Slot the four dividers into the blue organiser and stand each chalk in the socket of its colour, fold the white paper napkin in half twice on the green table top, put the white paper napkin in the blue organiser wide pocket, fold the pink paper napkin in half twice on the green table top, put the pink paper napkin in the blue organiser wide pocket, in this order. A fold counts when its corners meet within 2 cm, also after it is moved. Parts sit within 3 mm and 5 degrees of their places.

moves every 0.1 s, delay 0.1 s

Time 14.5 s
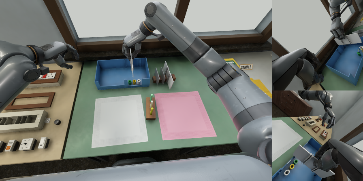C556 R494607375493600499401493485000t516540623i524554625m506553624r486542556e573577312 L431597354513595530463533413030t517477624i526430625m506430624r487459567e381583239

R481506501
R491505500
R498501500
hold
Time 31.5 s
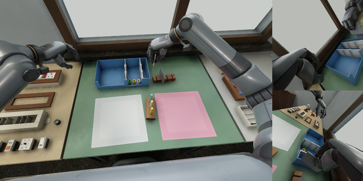C556 R525609372493600502403492524000t516540623i524554625m506554624r487541559e600581296 L431597354513595530463533413030t517477624i526430625m506430624r487459567e381583239

R480500507500524500500r500501498
R480500507500525500500
R479500507500525500500
R479499507500525500500
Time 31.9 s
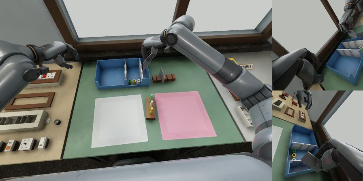C556 R516609376494600504418493557000t516540623i524554625m506554624r487542556e598583296 L431597354513595530463533413030t517477624i526430625m506430624r487459567e381583239

R479499507501525500500
R479499508501525500500
R479499508500525500500
R480499508500525500500
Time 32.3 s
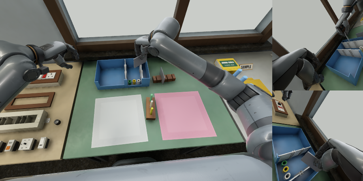C556 R507608379496600506444493583000t516540623i524554625m506554624r486542556e591587299 L431597354513595530463533413030t517477624i526430625m506430624r487459567e381583239

R481499507500524500500
R483500506500521500500
R486501505501517500500
R489504504501514500500
